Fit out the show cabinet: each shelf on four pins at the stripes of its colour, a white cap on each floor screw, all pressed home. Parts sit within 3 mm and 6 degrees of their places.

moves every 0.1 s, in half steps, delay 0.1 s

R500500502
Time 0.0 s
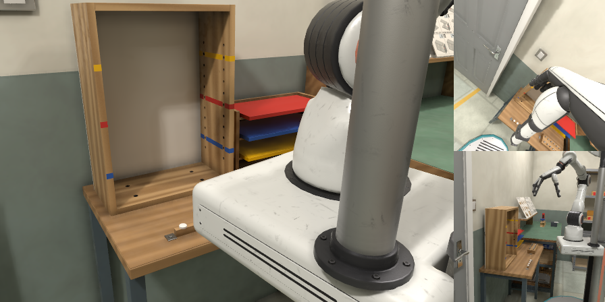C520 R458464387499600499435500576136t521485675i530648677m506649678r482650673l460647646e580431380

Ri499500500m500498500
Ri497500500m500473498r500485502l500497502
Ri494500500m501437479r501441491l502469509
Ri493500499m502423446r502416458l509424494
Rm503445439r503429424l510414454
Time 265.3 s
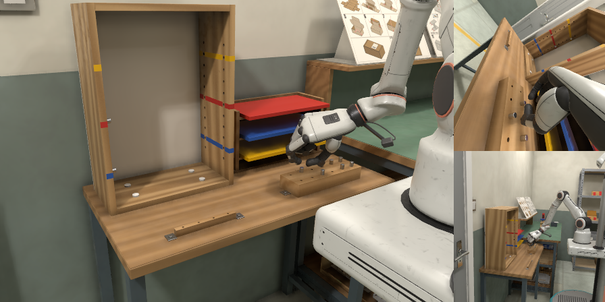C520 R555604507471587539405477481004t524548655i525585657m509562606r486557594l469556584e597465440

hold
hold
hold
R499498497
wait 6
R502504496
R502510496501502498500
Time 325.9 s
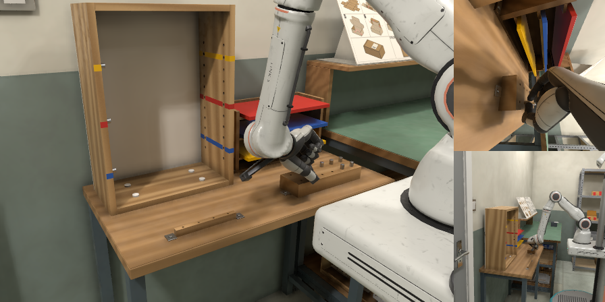C520 R562607495569570518498477597000t525553654i526580657m509562602r486557591l470556582e543468427

R501498498
R501496498r500501499
R501490498
R503484499l501500499
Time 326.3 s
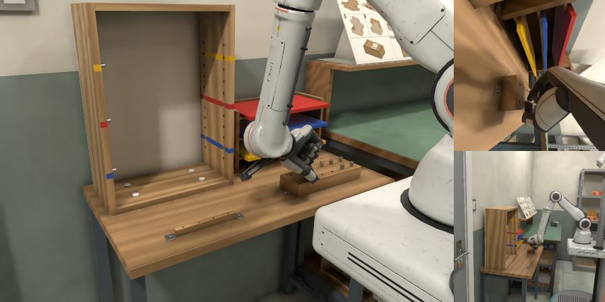C520 R562607495569570517498477597000t524553655i526580657m509562600r486558589l470556581e543468426

R500478500
R500474500498496495500
R493472497497490488500
R483476493495484481500
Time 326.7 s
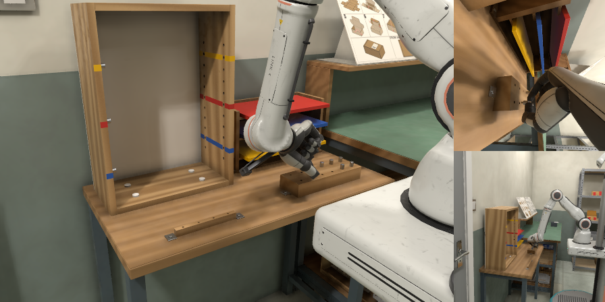C520 R562602495570569518497478598000t524553655i526579656m509562600r486558589l470556580e545465424

R472482490492480477500
R462486488491478475500
R449488487492476473500
R442490484492474473500
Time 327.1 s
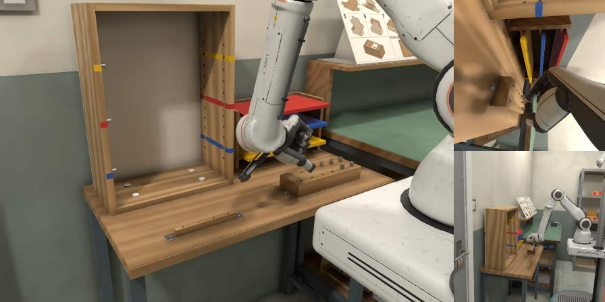C520 R556598493578558525480485597000t524553655i526579656m509562600r486558589l470556580e541465421

R435492483491474475500
R432494482491476476500
R427496482491474475500
R425496483493474475500
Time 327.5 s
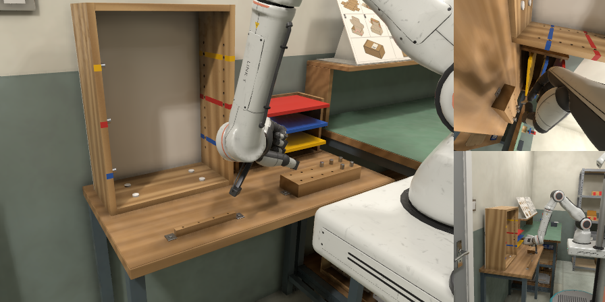C520 R542595491582543537460498591000t524553655i526579656m509562600r486558589l470556580e534467415

R420498488493474475500
R420498489493474475500
R419498496493474475500
R420498503493474475500
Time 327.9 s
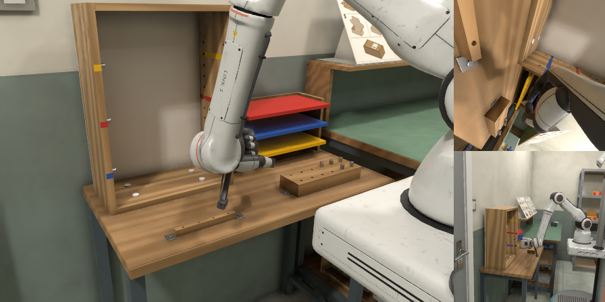C520 R524594488581529552443512581000t524553655i526579656m509562600r486558589l470556580e526471410

R421496512493474475500
R422496519496476474500
R423496528496476474500
R426498536496474474500
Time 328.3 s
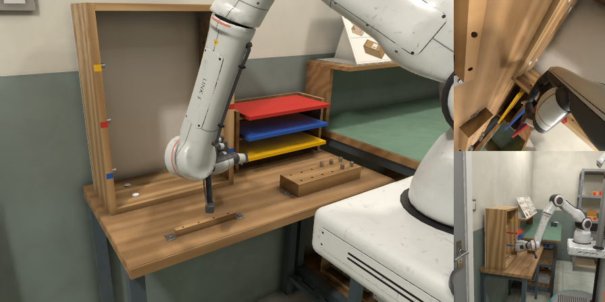C520 R506593491575515565434529569000t524553655i526579656m509562600r486558589l470556580e521477408

R436498542496476474500
R440498548497476472500
R444496554499476471500
R452496556499476471500
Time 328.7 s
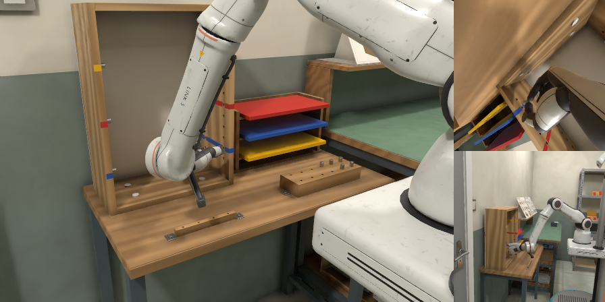C520 R490592501564501577431546556000t524553655i526579656m509562600r486558589l470556580e517484410

R458498558497476471500
R464498559497476471500
R473498558497478471500
R480498557499478471500
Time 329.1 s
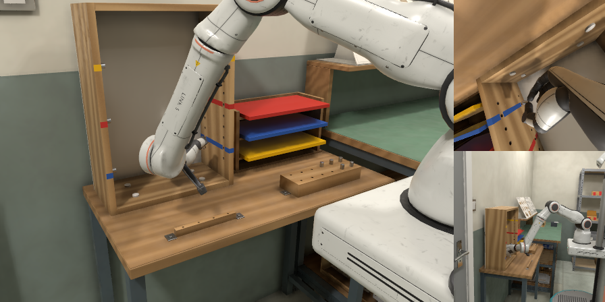C520 R478591514550489586436562545000t524553655i526579656m509562600r486558589l470556580e517490415

R489500552499480471500
R499500543499482471500
R507500534498484473500
R512500523498488480500
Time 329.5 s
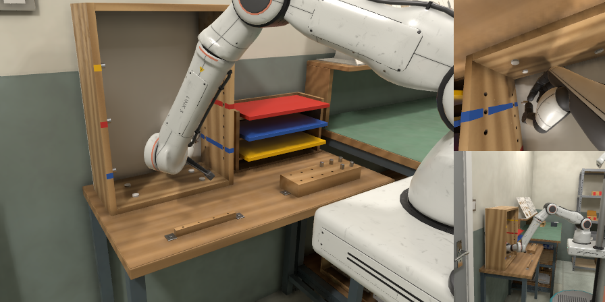C520 R474591525534479592447576537000t524553655i526579656m509562600r486558589l470556580e518494420

R515500515499492487500
R516498509
R513498506
R507496503
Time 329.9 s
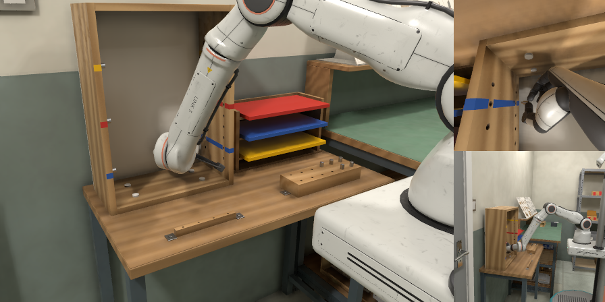C520 R476591529525476594454582533000t524553655i526579656m509562600r486558589l470556580e520493423

hold
R504498500
hold
hold
hold
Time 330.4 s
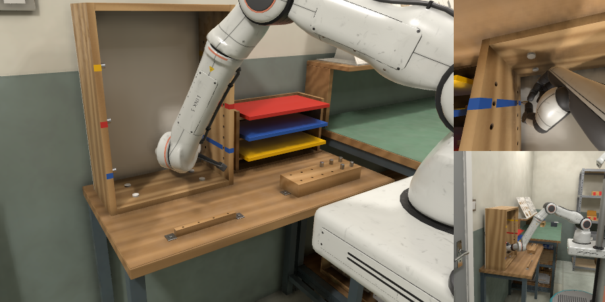C520 R477591529525476594453582533000t524553655i526579656m509562600r486558589l470556580e520493423

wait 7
R507500505507508490500
R509502510510514482500
R508502508508510486500
hold
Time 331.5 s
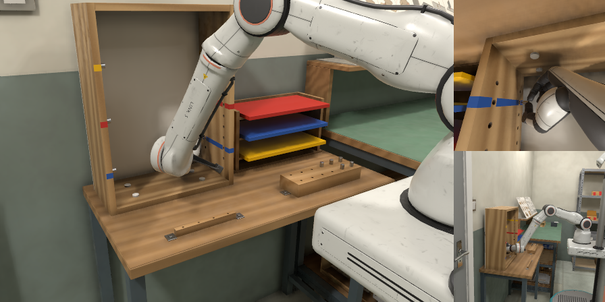C520 R478591531529470591462584539000t524553655i526579656m509562600r486558589l470556580e519498424

hold
R501498498
hold
hold
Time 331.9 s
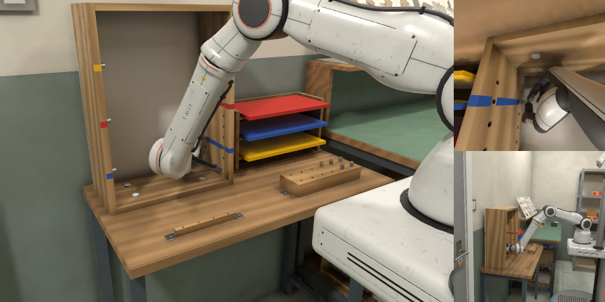C520 R478591530529469591463584540000t524553655i526579656m509562600r486558589l470556580e518499424

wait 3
Rt501504498i500497499m500500499r500500499
R504498500t501506497i500495498m500500496r499501496l500501497
R507498503
R509498504m500500496r500501496l501501497
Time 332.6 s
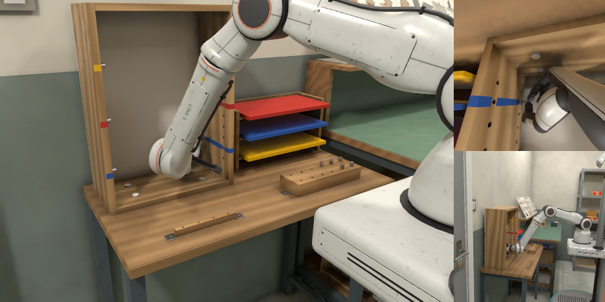C520 R478591531529469591463584540000t525553654i526579657m509562598r486559586l470557578e518499424

R511498505t501506497m500500496r500501496l501501497
R513498506m500500496r500501496l500501497
R515498506t501507497i501494497m500500496r500501496l500501497
R515498506t501508497i501492497m500501497r499501497l500501498
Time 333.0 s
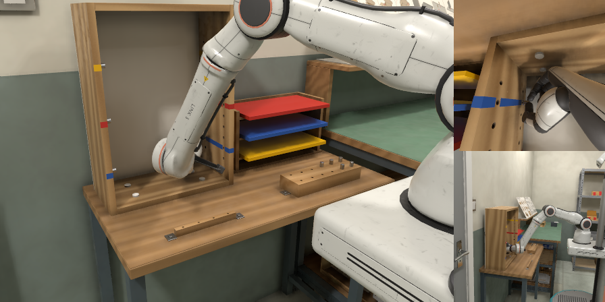C520 R480592531529469591463584540000t524553654i526579657m509562593r486560582l469558574e519499424

Rt502509496i502491496r499502498
Rt502510495i502490495m500502498l500501499
Rt503511494i502489494
Rt503513494i502488494
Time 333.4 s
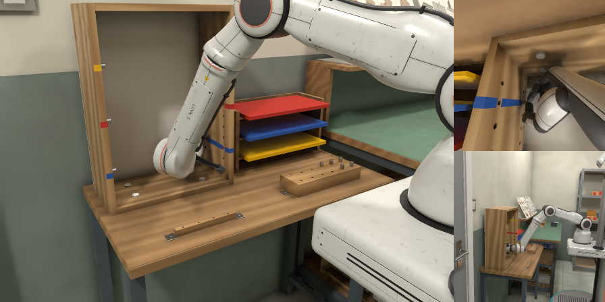C520 R480592532529469591463584540000t524554654i526580657m509564589r485561579l469560572e519499425

R511498505t503515492i503485492
R514498508t505523487i505478487m500500501r500500501l501499501
R516498509t505525486i505476485l501500500
R519498511r500500499
R521498511m500500499r500500499
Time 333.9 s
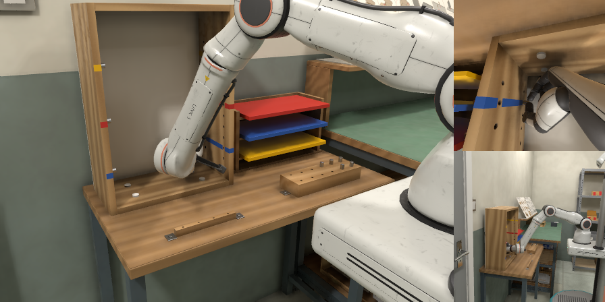C520 R480592532529469591463584540000t523554654i526580657m509564590r485561580l469559573e519498425

R521498511i505475484
R519498511
hold
hold
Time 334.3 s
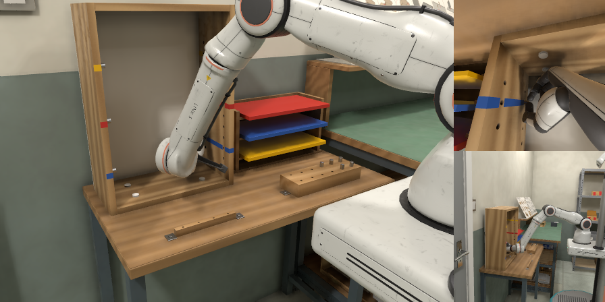C520 R481591532529469591463584540000t524554654i526580657m509564589r486561580l469560572e519498425

R511498505500500500500t502513494i502486493
R504498500t499500500i500499500
R501498498t500499500i500501500
R501498498t500498500i500502500
R493496495t500497500i500503500
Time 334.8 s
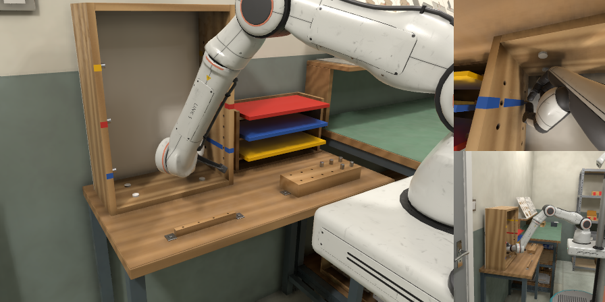C520 R481592532529469591463584540000t523554654i526580657m509564589r486561580l469560572e519498425

R488494488t500497500i500503500
R491486485t500493500i499507500m500499506r500497504l501498504
R501480487t501494500m500499508r501495505l500498504
R508480492m500499508r500498508l501497508
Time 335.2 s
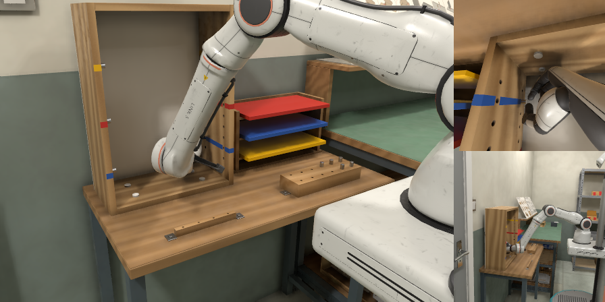C520 R479590530529469591463584540003t523550654i526584657m509563590r486560580l469559573e519498424

R510486498m499500509r500499505l500499505
R512492503m499500508r500500504l500500504
R513498506m500500503r500500503l500500502
R515498506m500500503r500500503l501500502
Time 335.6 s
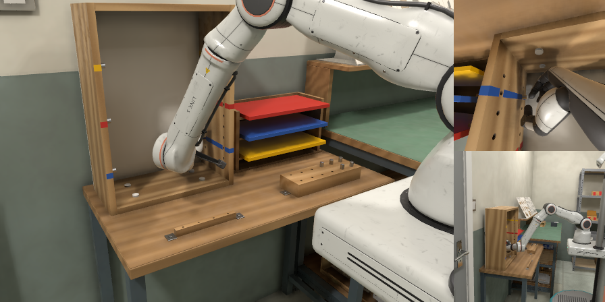C520 R480588529529469591463584540009t524545654i525589657m509562602r486557588l469557580e520494423

R518498510r500500503l501500502
R523500512r500500503l501500502
R525500513r500500503
R525500513m500500501l500499501
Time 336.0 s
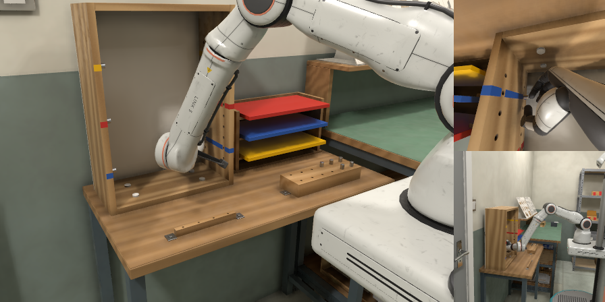C520 R481587530528469591462583540009t524545654i525589656m509562604r486557592l470557583e520494424

Rl500499501
Ri500499502
R526502511
R524502510501502498500i500499503
R515500506
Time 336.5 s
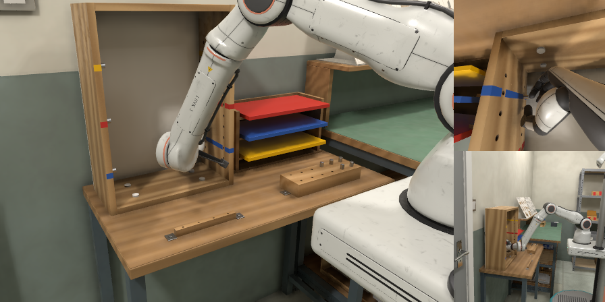C520 R481587530528470591461583540009t524545654i525589655m509562605r486557594l470555584e520493424

R504498500500500500500
R499498497
R493496495t500502500i500497501
R487496490499498502500i500497499
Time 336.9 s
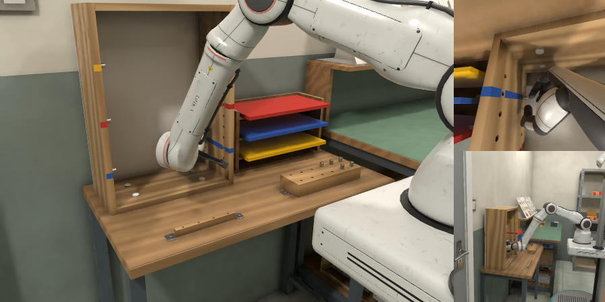C520 R480588530528470591460583539009t524545654i525589657m509562605r486557594l470555584e520493423

R480496481497496507500t501509497i501491495m500500497r500501497l501500498
R485498468493496517500t502514494i503486492m500500495r500500496l501501496
R497498455490494524500t500499501i500500501m500500501r500500501l500500501
R514500443487494529500t500497502i500501502m500500502r500500501l500500501
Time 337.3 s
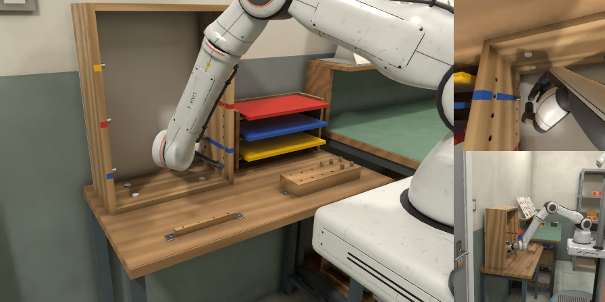C520 R477588524528476593452581535000t525556650i527577652m509562601r486557591l470556582e520491421

R527504431485494530500t499493504i498507504m500500503r500500503l500500502
R544508423482494532500m500500502l500500501
R557508422482496532500
R569508431483498530500
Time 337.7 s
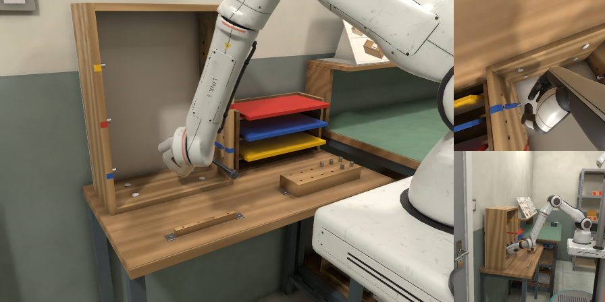C520 R483590509526494596433570523002t524549654i525584656m509562605r486557594l470556584e524478415

R580508441481500529500
R594508458480502531500
R604506475480502531500
R608506492481502529500
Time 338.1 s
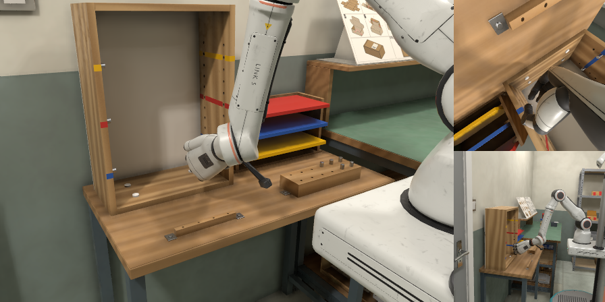C520 R500593498524514596418555513003t524549655i525584656m509562606r486557594l469556585e534465413

R607504504482504527500
R607504515483506525500
R606502522483506525500
R605500525484506526500
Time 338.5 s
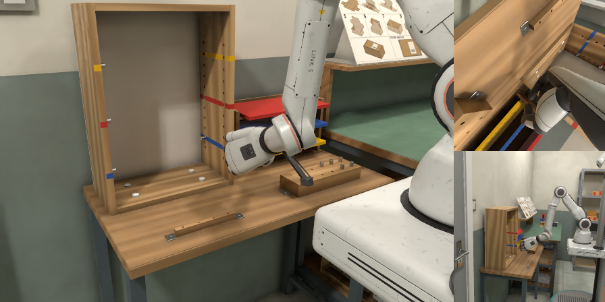C520 R522595499521531593408539508003t524549655i525584656m509562606r486557594l469556585e550458420

R605498525485506524500
R605498525485506524500
R599498527485506524500
R601498528485508524500
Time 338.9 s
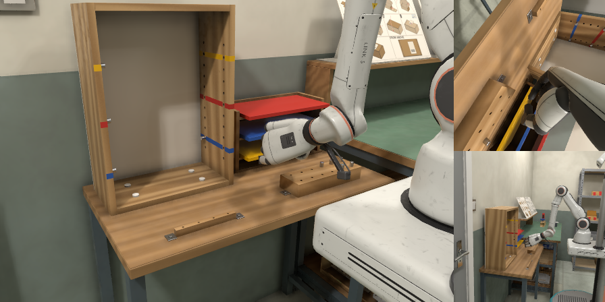C520 R545596504517545588403521507003t524549655i525584656m509562606r486557594l469556585e569455426

R600498526487508525500
R598498525486506527500
R597500522484506526500
R597500522482506527500
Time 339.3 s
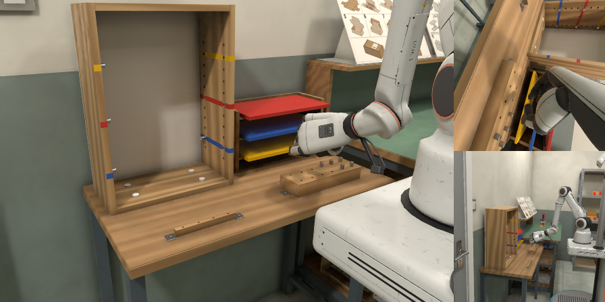C520 R566596510510557581401502510003t524549655i525584656m509562606r486557594l469556585e589455430

R592502520480504526500
R578508516478504525500
R557514509480502522500
R533514505484500517500
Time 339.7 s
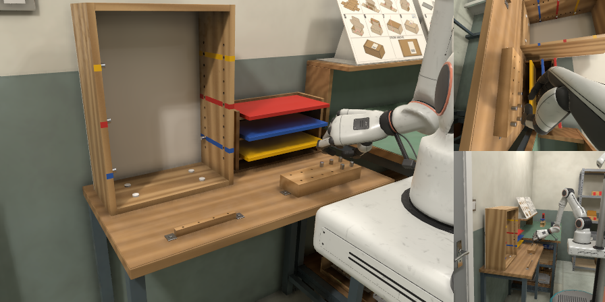C520 R584598513499570572402484514003t524549655i525584656m509562606r486557594l469556585e605459431

R516512503487500514500
R504512500
R500512500
R498508499
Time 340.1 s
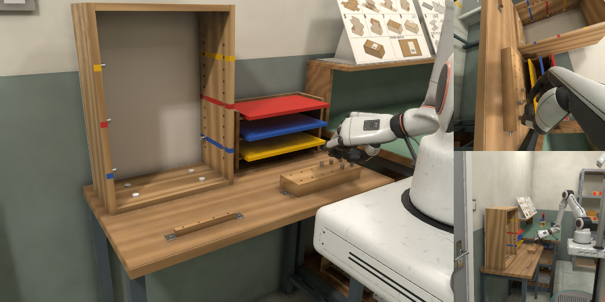C520 R587602513492575566404477515003t524549655i525584656m509562606r486557594l469556585e611463434

hold
R499500497500500500500
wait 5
R496498498
hold
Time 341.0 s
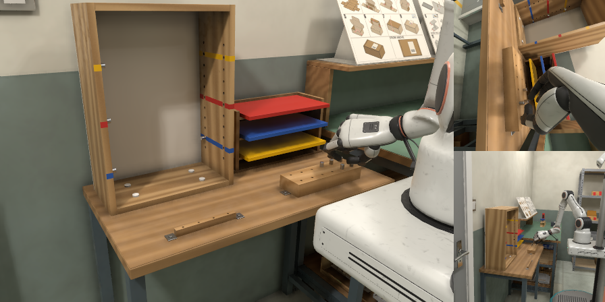C520 R587603513493575566404477515003t524549655i525584656m509562606r486557594l469556585e611464435

hold
hold
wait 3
R501506498
R503514497
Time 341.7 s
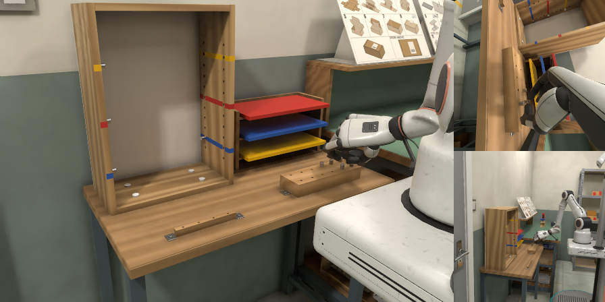C520 R587603513493575566404477515003t524549655i525584656m509562606r486557594l469556585e611464435

R502514496
R501510498
R501506498
R501504498
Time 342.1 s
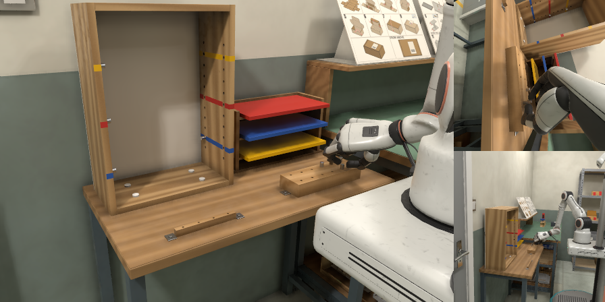C520 R587606513492575566404477515003t524549655i525584656m509562606r486557594l469556585e612466437

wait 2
Rt500504500i500498500
Rt500506500i501496500
Ri501495500
Rt500504500i500495500
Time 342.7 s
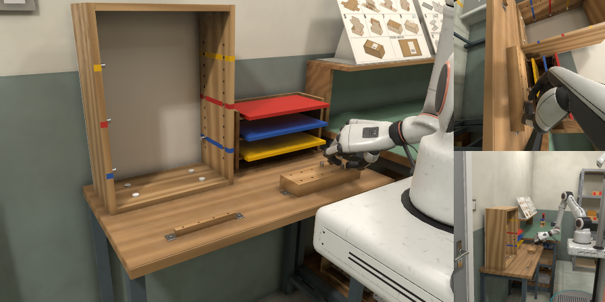C520 R587607513493575566404477515000t524552655i526583656m509562606r486557594l469556585e612466437

Rt500498500i499500500
Rt500500499i500499499m500500498r500500498l501500499
Rm500500496r500501497l501500497
Rt500502499i500498499r500500496
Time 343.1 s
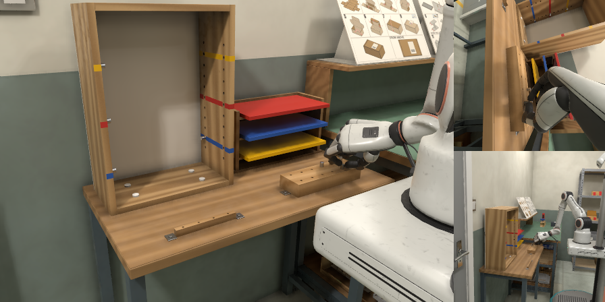C520 R587606513493575566404477515000t524553655i526581657m509562605r486557594l470556585e612466437

Rm500500497r499501497l500501497
Rm500500498
Rm500500498r500501498
hold
R500496500r500500499
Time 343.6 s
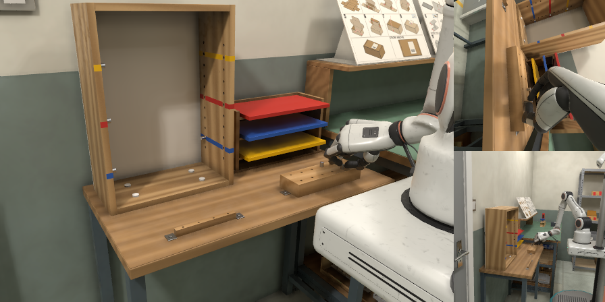C520 R587606513493575566404477515000t524553654i526580656m509562601r486558589l470557581e612466437

R500494500
R498488499
R499482497501500498500
R497474497500500496500
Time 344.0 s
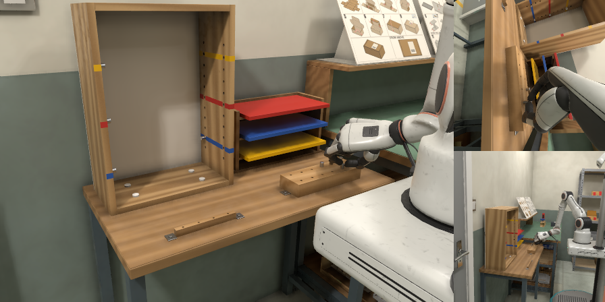C520 R587605513493575566404477515000t524554654i526580656m509562600r486558589l470557580e612466436

R493466497499498491500
R479464498500494480500
R463466495499490471500
R439466489498486469500
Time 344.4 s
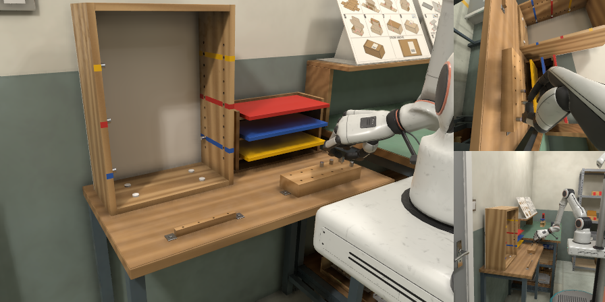C520 R586599513497575566402485513000t524554654i526580656m509562600r486558589l470557580e607459431

R420464483497484466500
R409466478499484467500
R399466476500484470500
R398470474501484472500
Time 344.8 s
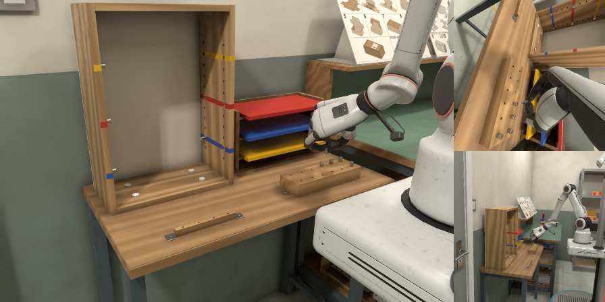C520 R570592510509575565401510502000t524554654i526580656m509562600r486558589l470557580e592448420

R398474474502486475500
R399476472501486477500
R400476470503486477500
R402476471505486478500
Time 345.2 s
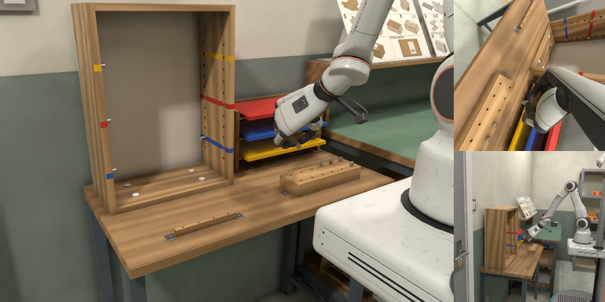C520 R547586504518572567405531492000t524554654i526580656m509562600r486558589l470557580e580443409

R402476471507486479500
R398476474507486479500
R398478474509486480500
R398478480509488478500
